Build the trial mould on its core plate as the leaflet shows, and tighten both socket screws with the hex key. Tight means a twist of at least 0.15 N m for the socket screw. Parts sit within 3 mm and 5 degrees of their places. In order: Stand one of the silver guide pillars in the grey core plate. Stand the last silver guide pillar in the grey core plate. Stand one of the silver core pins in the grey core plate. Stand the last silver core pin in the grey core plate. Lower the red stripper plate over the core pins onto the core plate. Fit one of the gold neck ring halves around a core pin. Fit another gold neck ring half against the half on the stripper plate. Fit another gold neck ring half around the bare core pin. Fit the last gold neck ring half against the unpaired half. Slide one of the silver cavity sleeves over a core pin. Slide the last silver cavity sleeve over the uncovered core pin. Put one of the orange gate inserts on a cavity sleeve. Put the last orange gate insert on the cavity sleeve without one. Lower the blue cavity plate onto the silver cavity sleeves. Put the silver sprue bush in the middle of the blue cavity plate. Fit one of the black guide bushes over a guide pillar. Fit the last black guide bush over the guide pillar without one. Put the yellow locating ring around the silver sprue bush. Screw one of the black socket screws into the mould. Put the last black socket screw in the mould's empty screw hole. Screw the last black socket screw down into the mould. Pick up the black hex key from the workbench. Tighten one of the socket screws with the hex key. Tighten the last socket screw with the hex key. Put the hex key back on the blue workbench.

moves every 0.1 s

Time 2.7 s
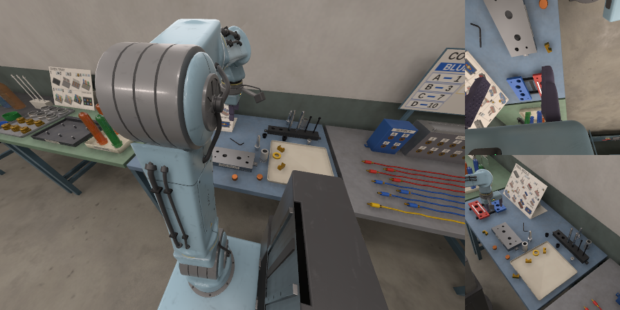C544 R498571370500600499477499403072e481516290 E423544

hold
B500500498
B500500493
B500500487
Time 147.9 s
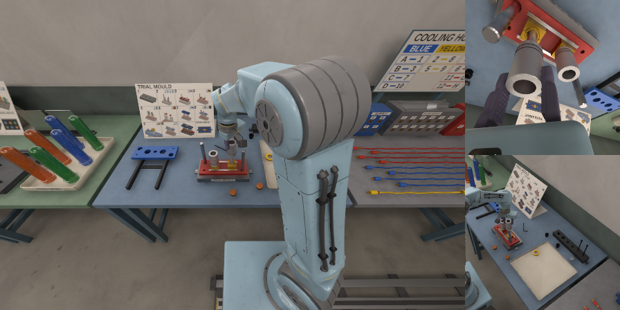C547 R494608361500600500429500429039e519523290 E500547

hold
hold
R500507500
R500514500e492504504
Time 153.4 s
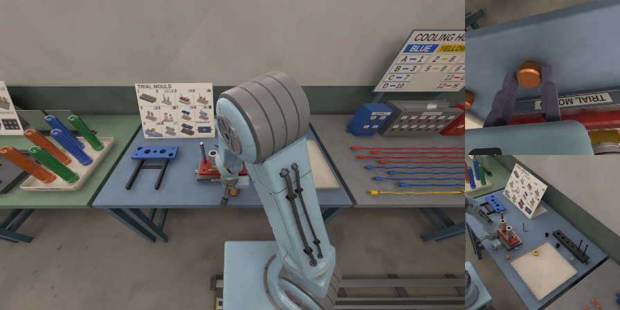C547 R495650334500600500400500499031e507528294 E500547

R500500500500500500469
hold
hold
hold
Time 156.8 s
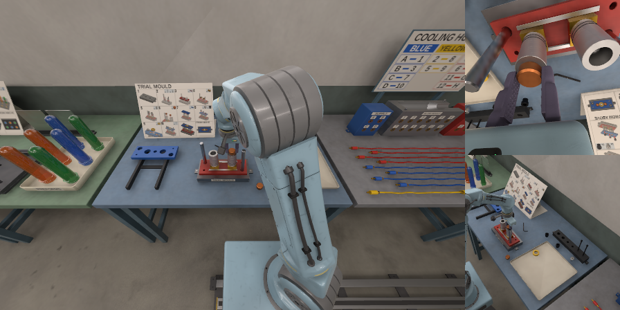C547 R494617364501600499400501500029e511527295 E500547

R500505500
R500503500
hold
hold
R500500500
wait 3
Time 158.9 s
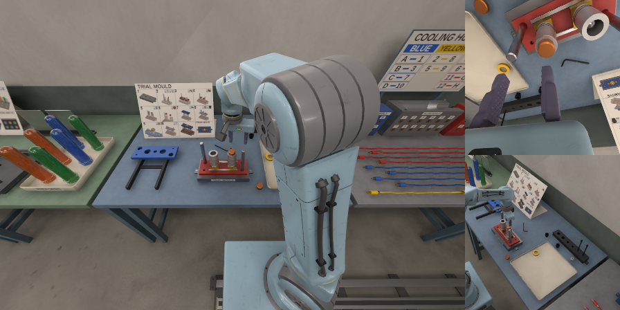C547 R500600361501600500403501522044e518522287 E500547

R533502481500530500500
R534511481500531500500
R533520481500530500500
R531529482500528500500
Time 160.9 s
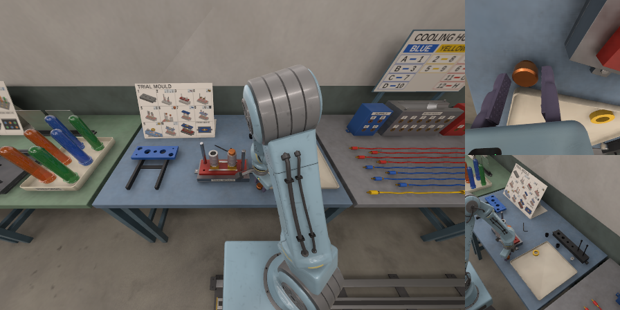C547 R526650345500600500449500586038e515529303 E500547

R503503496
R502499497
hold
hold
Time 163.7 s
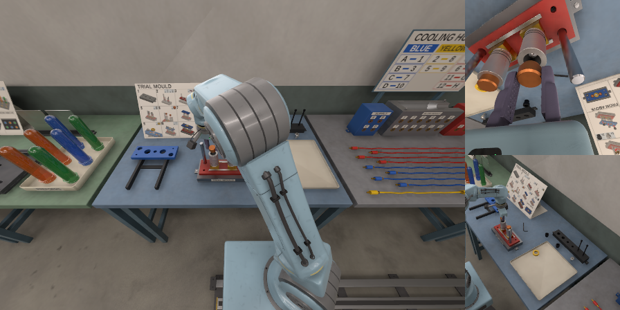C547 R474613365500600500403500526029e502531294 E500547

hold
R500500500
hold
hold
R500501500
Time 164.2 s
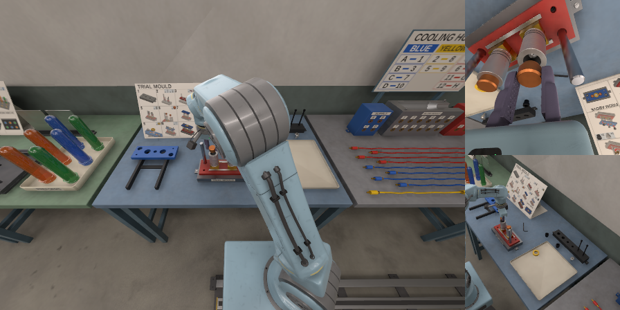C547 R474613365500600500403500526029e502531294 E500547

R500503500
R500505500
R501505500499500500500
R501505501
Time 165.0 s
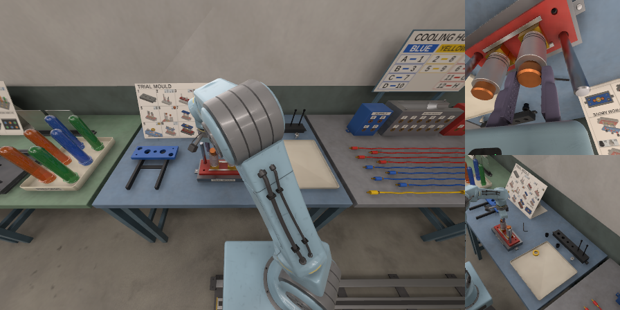C547 R474617365500600499403501526029e501532296 E500547

R500505500
R500503500
hold
hold
R500500500
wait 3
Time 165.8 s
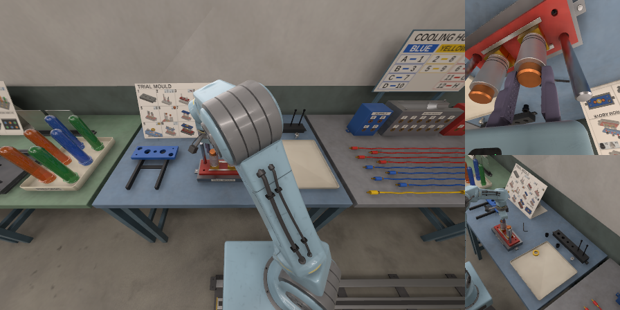C547 R474618365500600499403501526029e501532296 E500547

R500500500500500500514
R500500500500500500509
hold
hold
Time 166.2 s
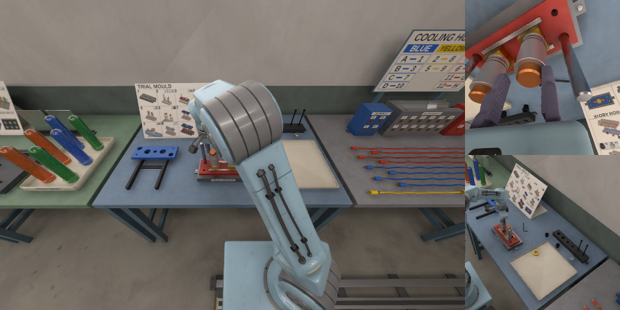C547 R474618365500600499403501526043e501532296 E500547

hold
R498500501
R497497501
R498488501
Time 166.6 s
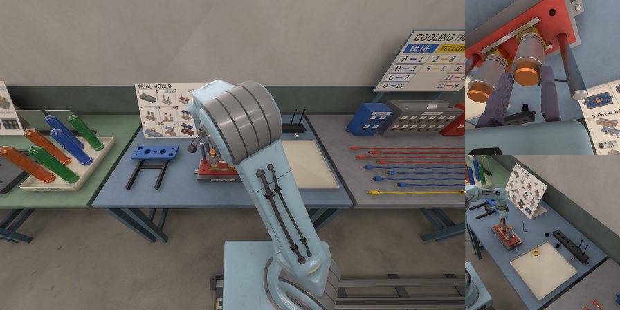C547 R474617366500600499403501526038e500532296 E500547

R500479500
R501472500500500501500
R501470500
R500472500
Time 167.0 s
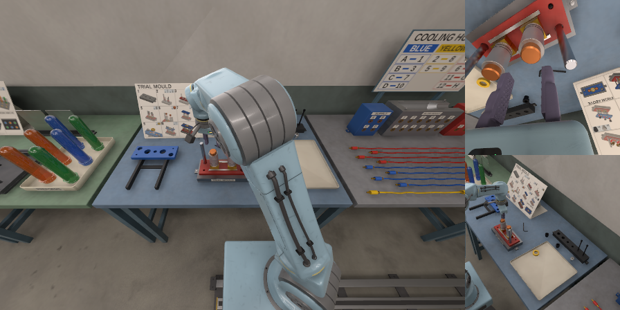C547 R474605366500600499403500526038e504530294 E500547

R500479500
R500490500
R500497500
hold
hold
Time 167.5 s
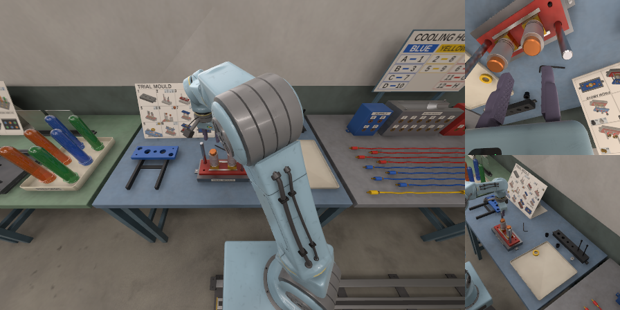C547 R474601366500600499403500526038e505529293 E500547

B500502500
B500511500
B500526500
B500540500
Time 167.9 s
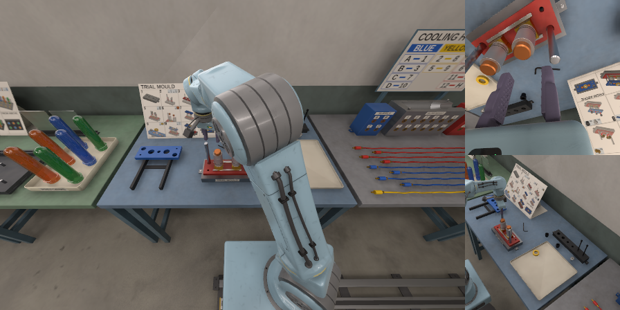C547 R474601366499600499403500526038e507529293 E500547

B500549500
B500550500
B500545500
B500535500
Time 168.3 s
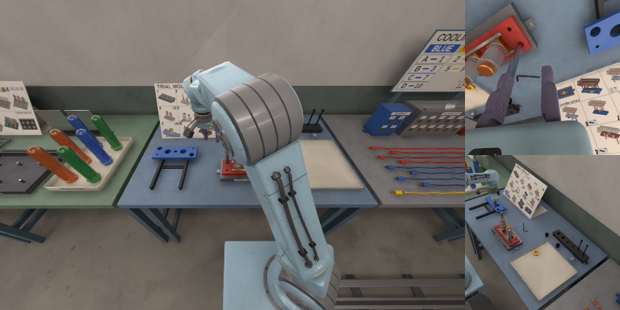C547 R474601366500600499403500526038e508529293 E500547

B500517500
hold
hold
hold
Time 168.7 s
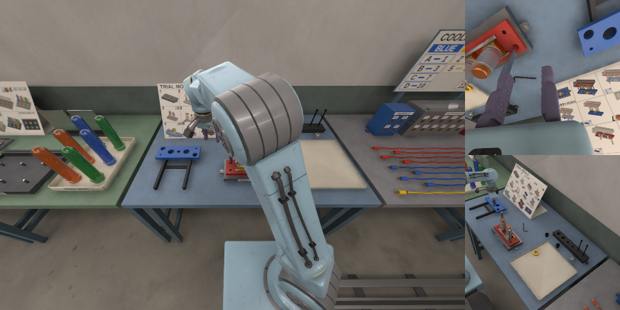C547 R474601366500600499403500526038e505529293 E500547

hold
hold
R491495504501499500525
R479491509502497500500
R464493515503495500500
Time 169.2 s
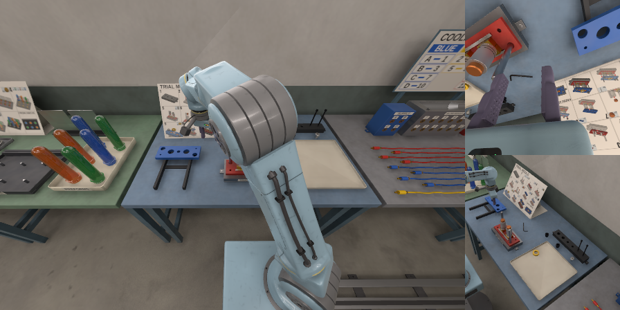C547 R469599368500600501403500524052e503530294 E500547

R453498521503494500500
R446506523504493500500
R446512524505492500500
R447518523504492500500
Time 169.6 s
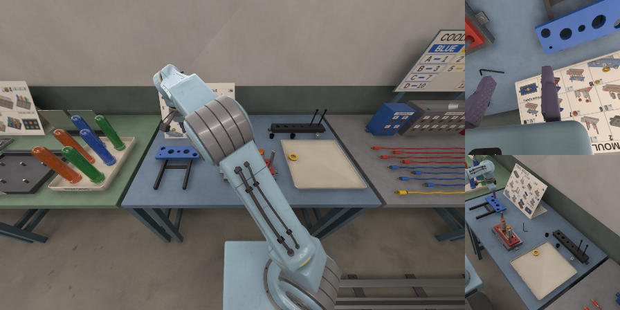C547 R447601377500600506401499513063e490543304 E500547

R450525522504493499500
R453534521504494500500
R459540518504495500500
R469546515503496500500
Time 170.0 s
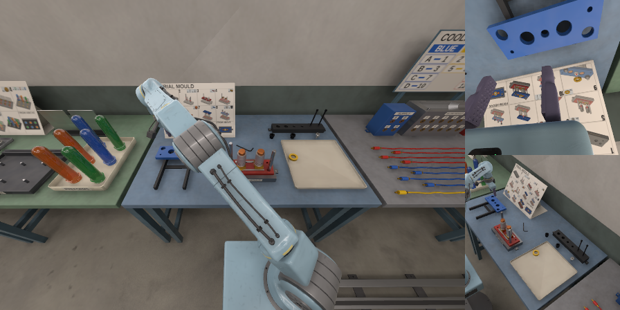C547 R428614386501599512400500504063e478563315 E500547

R476551511502497500500
R486547507
R493537503501499501500
R497521501
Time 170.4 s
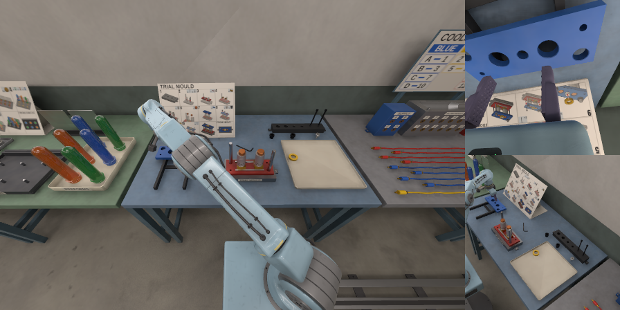C547 R421634389500599513400500501063e472576319 E500547

hold
hold
hold
R502510502
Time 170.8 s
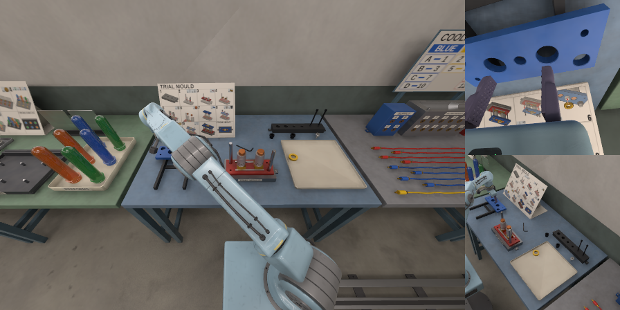C547 R420636389500599514400500500063e472576320 E500547

R503520504501500499500
R502522504
R501517501500500500492
R503510500
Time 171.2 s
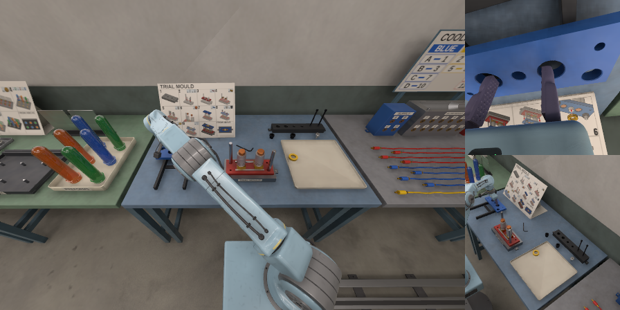C547 R422644390500599514400500500056e472579320 E500547

R504504500
hold
hold
R501500500500500500460
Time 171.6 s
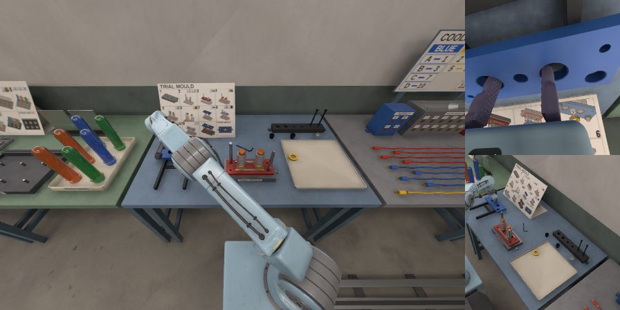C547 R422645390500599514400500500054e472578320 E500547

R501500500500500500460
R501500500500500499490
R501500500500500499490
R500500500500500500490
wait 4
R500495500
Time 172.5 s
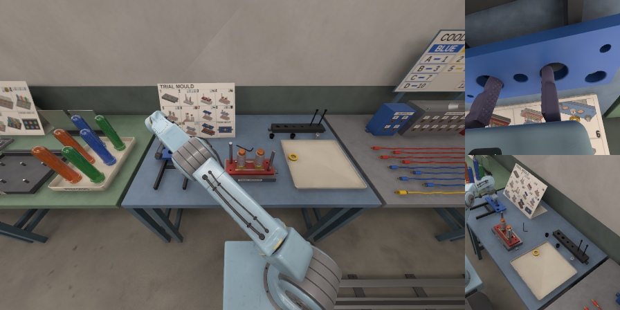C547 R422645390500599514400500500053e472578320 E500547

R500490500
R501485500
R501485500
R500489500
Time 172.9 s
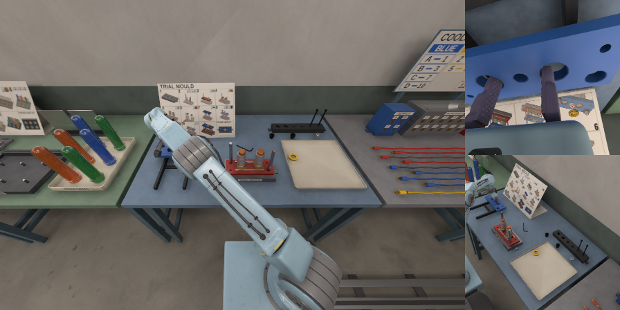C547 R422640390500599514400500500053e473577320 E500547

hold
hold
hold
R501485499500500499500
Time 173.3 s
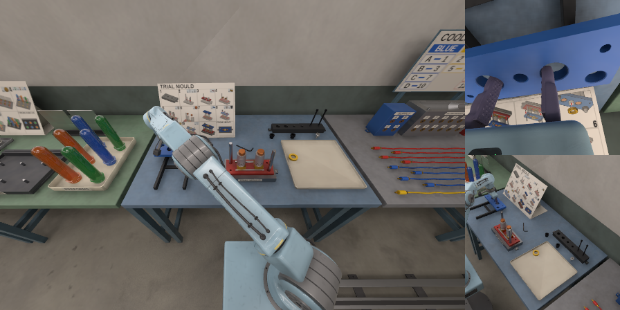C547 R422639390500599514400500500053e473576320 E500547

R503471498
R511457497
R519451494
R530449491
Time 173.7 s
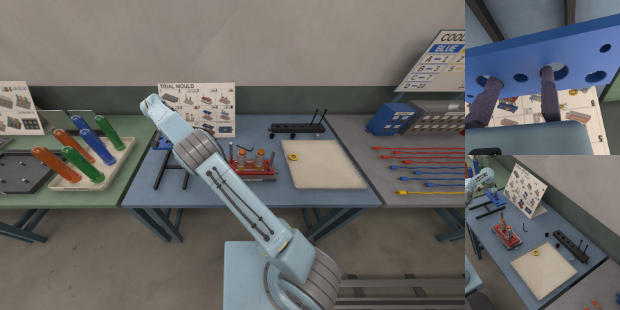C547 R427624389500599514400500500053e477567317 E500547

R537454488e520453477
R544462487
R549467485
R552473485
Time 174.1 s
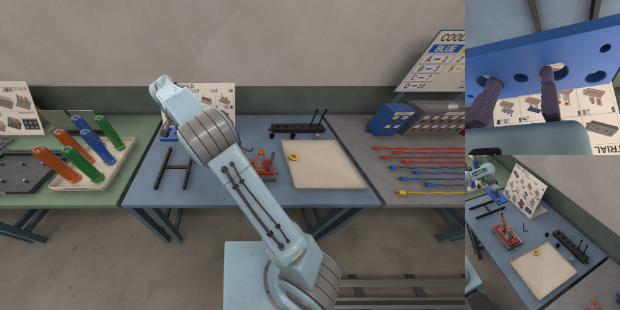C547 R445607384500599514400500500053e488546307 E500547

R553478484500500498500
R555482484
R557485484
R557488484
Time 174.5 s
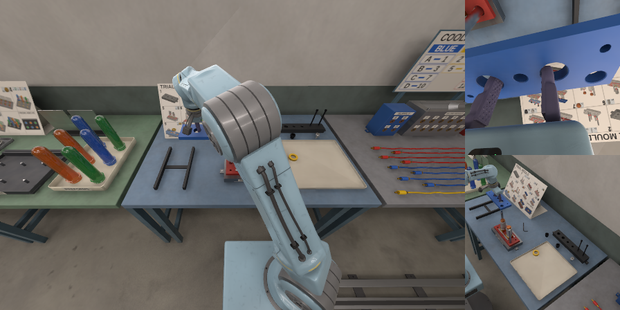C547 R469599377500599514400500500053e503531297 E500547

R557491483
R557494483
R557498484
R557502484500500499500
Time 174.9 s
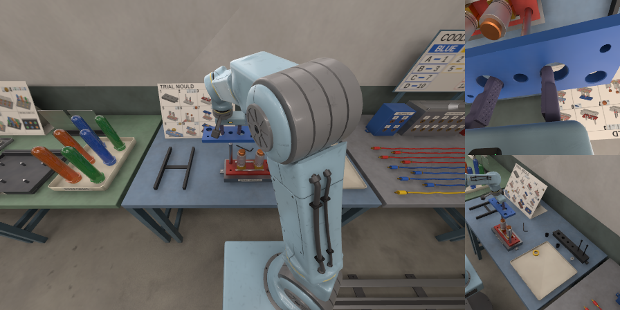C547 R493597369501599514400500500053e518522288 E500547

R553505485
R539510488
R525512493
R512507497
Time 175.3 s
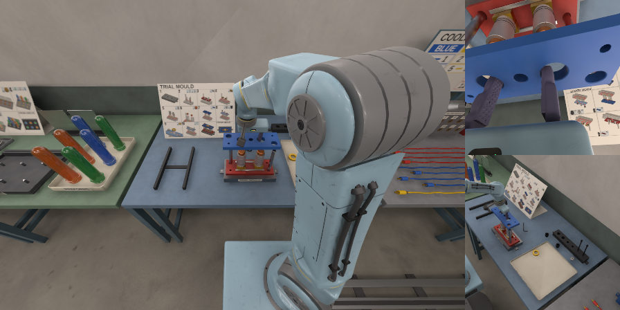C547 R511602364500599514400500500053e527519283 E500547

hold
R500498499
hold
hold
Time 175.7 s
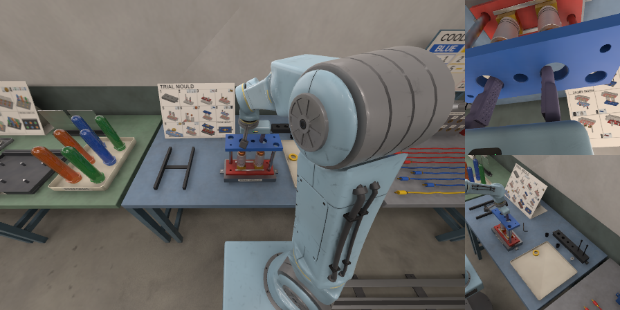C547 R512603364501599514400501500053e527519283 E500547

R499501500
R499505501
R499509501
R500512500
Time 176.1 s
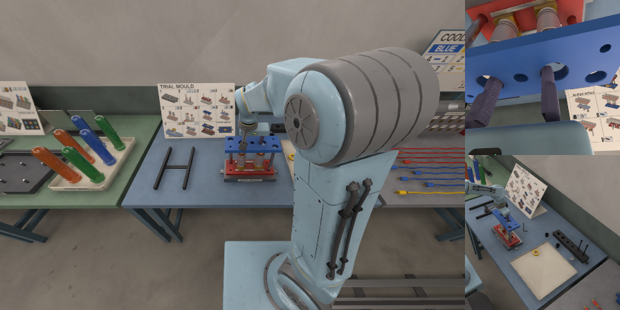C547 R512606364501599514400501500053e526519284 E500547

R500514499
R500514500
R500507500
hold
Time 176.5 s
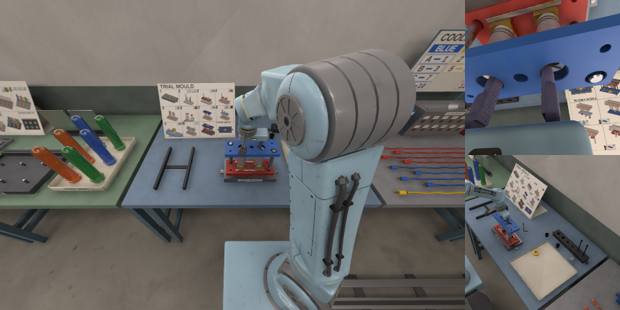C547 R512611364501599514400501500053e524520287 E500547

R501498499
hold
hold
R500500500
R500502500
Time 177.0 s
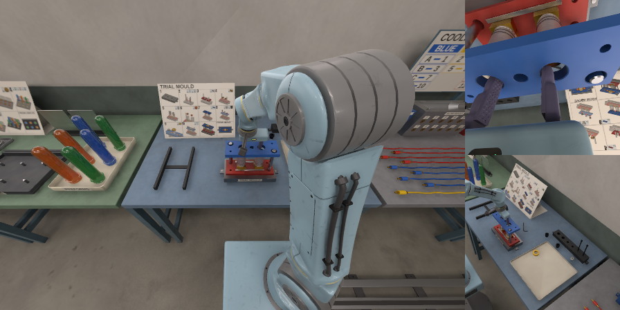C547 R512612364501599514400501500053e524520287 E500547

R500504500
R500504499
R500504499
R500502500
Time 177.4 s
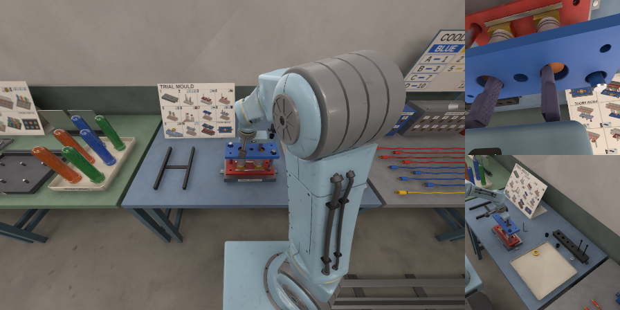C547 R512615364501599514400501500053e524521288 E500547

R501500500
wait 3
R500498500
hold
R500499501500500498500
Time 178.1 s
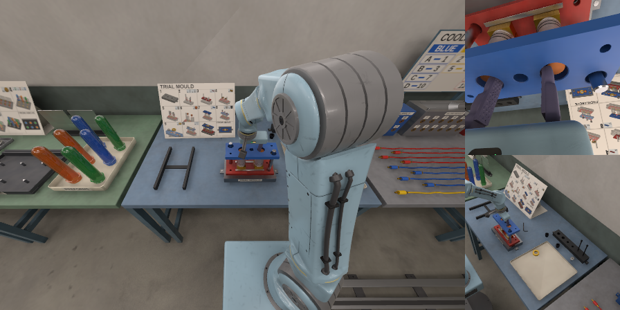C547 R512615364501599514400501500053e524521288 E500547

R500501500
R500501500
R500498500
hold
hold
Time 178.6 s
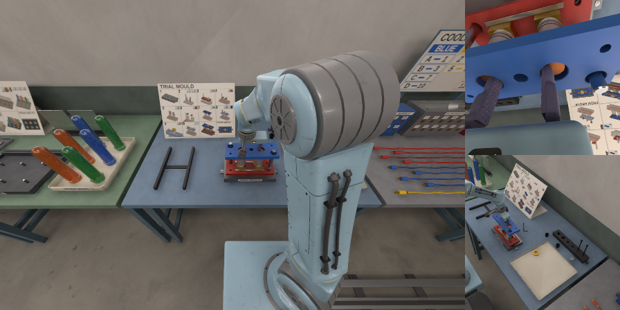C547 R512615364502599514400502500053e523521288 E500547

hold
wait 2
R501500500500500500514
R501500500501500500507
hold
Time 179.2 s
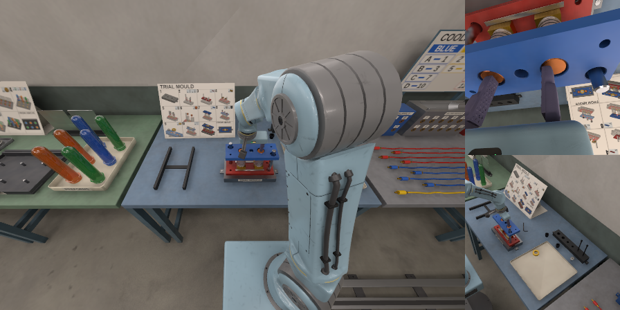C547 R512615364502599515400502500060e523521288 E500547

R500500500500500500500
hold
R498500500
R497499500
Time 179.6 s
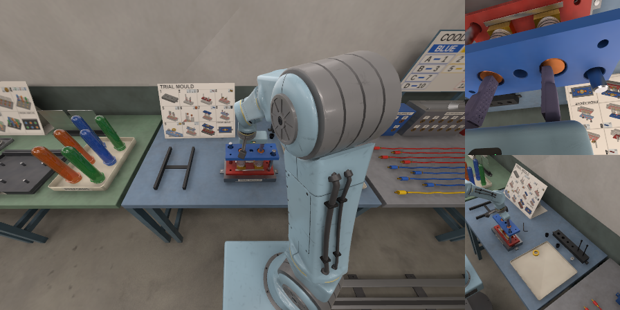C547 R511615364501599514400501500060e523521288 E500547

R498490500
R499480499
R500475499
R500476500
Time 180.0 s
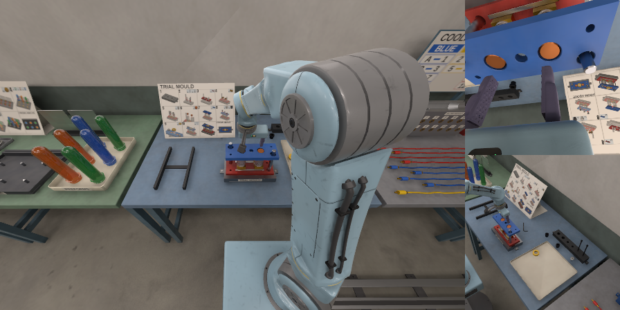C547 R511606364502599514400502500060e525520285 E500547

R500485500
R500495500
hold
hold
hold
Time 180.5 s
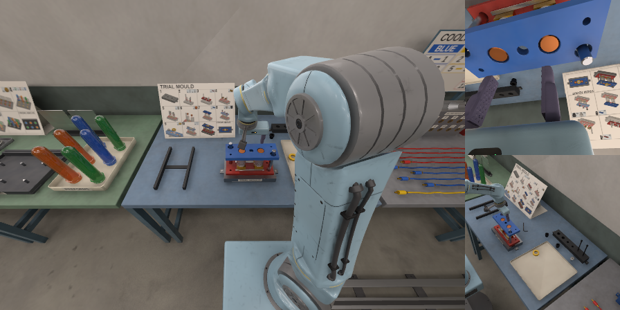C547 R511604364502599514400502500060e526519284 E500547

B500494500
B500483500
B500470500
B500459501
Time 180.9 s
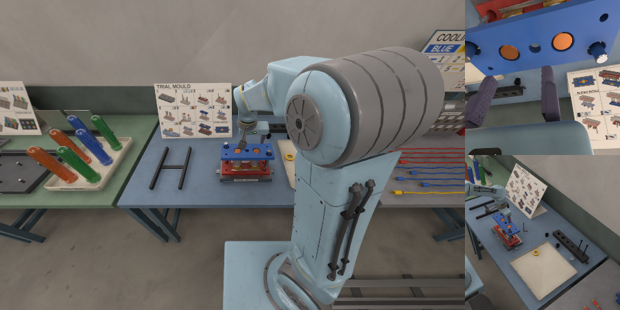C547 R511604364502599514400502500060e527519284 E500547

B500449501
B500443501
B500440501
B500442501
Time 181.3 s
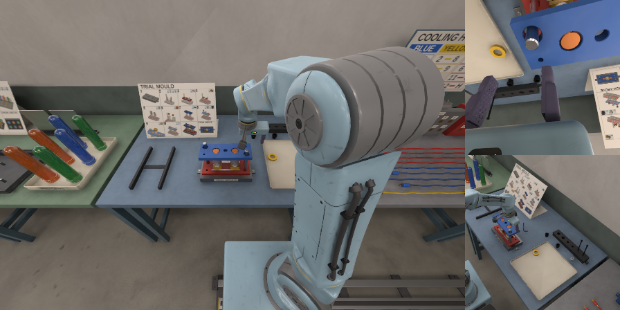C547 R511604364501599514400501500060e526519284 E500547

B500444500
B500451500
B500460501
B500471501
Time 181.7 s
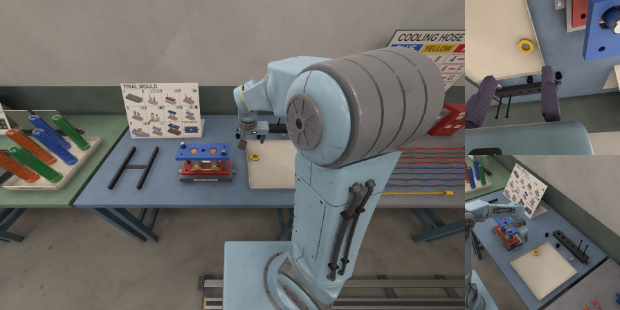C547 R511604364501599514400501500060e526519284 E500547

B500483500
hold
hold
hold
